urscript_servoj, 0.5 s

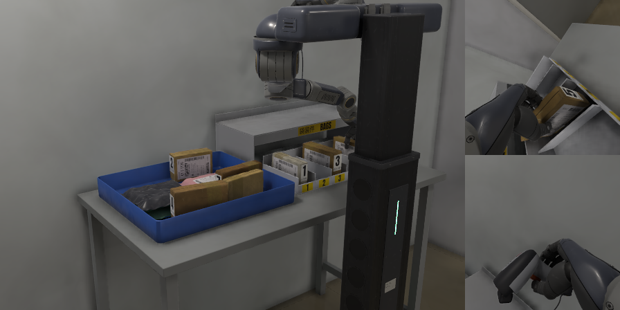R joints 50 79 -27 89 71 -89 11, 555 -278 1336, 33 32 -89, 89 20 40, 37, tips 15 17 124, 21 69 125, 4 70 125, -13 69 122, -28 67 109. L joints -46 68 -89 41 55 -38 0, 324 -381 891, 33 0 -94, 7 100 3, 29, tips 14 -24 124, 20 -68 125, 4 -68 125, -13 -68 122, -27 -64 110. Torso joints 661. Base. Camera -962 1107 1461, 77 -56 -30, -59 -81 -1
servoj([0.8656, 1.3792, -0.4633, 1.5553, 1.2471, -1.5571, 0.1863]) # right
rq_move(156) # right
set_thumb([0.015, 0.017, 0.124]) # right
set_index([0.021, 0.069, 0.125]) # right
set_middle([0.004, 0.070, 0.125]) # right
set_ring([-0.013, 0.069, 0.122]) # right
set_little([-0.028, 0.067, 0.109]) # right
servoj([-0.8006, 1.1933, -1.5517, 0.7172, 0.9532, -0.6654, 0.0021]) # left
rq_move(179) # left
set_thumb([0.014, -0.024, 0.124]) # left
set_index([0.020, -0.068, 0.125]) # left
set_middle([0.004, -0.068, 0.125]) # left
set_ring([-0.013, -0.068, 0.122]) # left
set_little([-0.027, -0.064, 0.110]) # left
set_torso([0.661])
set_base([0.000, 0.000, 0.0000])

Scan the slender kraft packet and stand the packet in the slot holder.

servoj([0.8655, 1.3812, -0.4627, 1.5534, 1.2483, -1.5582, 0.1867]) # right
rq_move(194) # right
set_thumb([0.016, 0.047, 0.116]) # right
set_index([0.021, 0.054, 0.120]) # right
set_middle([0.004, 0.062, 0.122]) # right
set_ring([-0.012, 0.065, 0.120]) # right
servoj([-0.7998, 1.1899, -1.5519, 0.7158, 0.9533, -0.6624, 0.0004]) # left
rq_move(169) # left
set_thumb([0.014, -0.022, 0.124]) # left
set_index([0.020, -0.071, 0.125]) # left
set_middle([0.004, -0.071, 0.125]) # left
set_ring([-0.013, -0.070, 0.122]) # left
set_little([-0.027, -0.067, 0.110]) # left
set_base([0.000, 0.000, 0.0003])
